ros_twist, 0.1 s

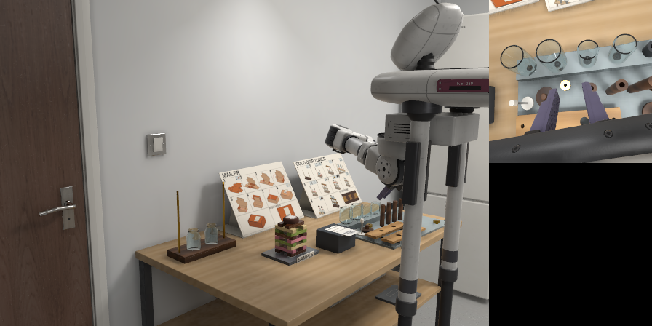R 520 -454 938, 59 2 -80, 3 -100 0, 34. Base. Camera -399 1339 1419, 69 -70 -17, -71 -70 -1

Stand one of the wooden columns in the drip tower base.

twist: {linear: {x: -0.060, y: -0.073, z: -0.049}, angular: {x: 0.00, y: 0.00, z: 0.00}}
gripper: {position: 0.034}
cmd_vel: {linear: {x: 0.000, y: 0.000}, angular: {z: 0.00}}
